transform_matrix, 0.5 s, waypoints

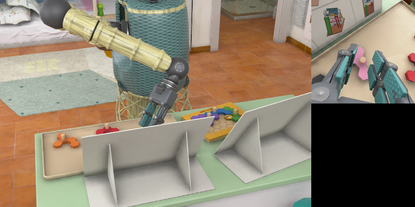R 717 -106 96, 44 -52 -74, -76 -65 1, 32. Camera 1956 -236 853, -87 11 -47, 13 99 -2
matrix: 0.482 -0.759 0.438 0.717 -0.555 -0.652 -0.517 -0.106 0.678 0.006 -0.735 0.096; gripper: 0.032

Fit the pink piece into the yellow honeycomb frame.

matrix: 0.369 -0.865 0.341 0.726 -0.630 -0.502 -0.593 -0.125 0.684 0.004 -0.730 0.081
